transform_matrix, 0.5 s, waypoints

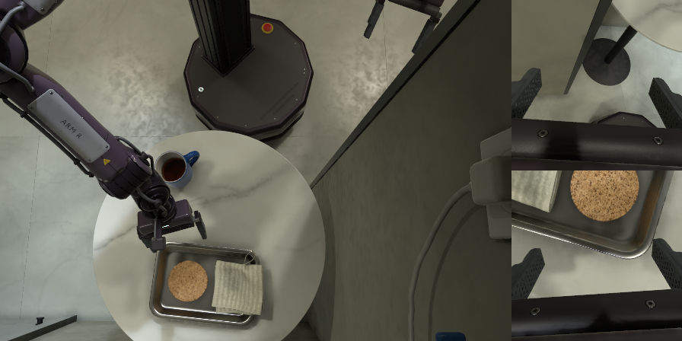R 376 -579 811, 40 -23 -88, -50 -87 0, 110. L 410 79 935, 27 -70 -66, -82 -53 22, 110. Camera 523 -452 1773, -14 12 -98, 70 71 -1
right matrix: 0.768 -0.496 0.405 0.376 -0.437 -0.868 -0.235 -0.579 0.468 0.003 -0.884 0.811; gripper: 0.110
left matrix: 0.500 -0.821 0.274 0.410 -0.483 -0.527 -0.699 0.079 0.719 0.217 -0.660 0.935; gripper: 0.110

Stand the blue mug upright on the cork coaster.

right matrix: 0.378 -0.904 0.200 0.238 -0.798 -0.428 -0.424 -0.469 0.469 0.001 -0.883 0.851
left matrix: 0.499 -0.822 0.275 0.410 -0.483 -0.527 -0.699 0.079 0.720 0.217 -0.660 0.935
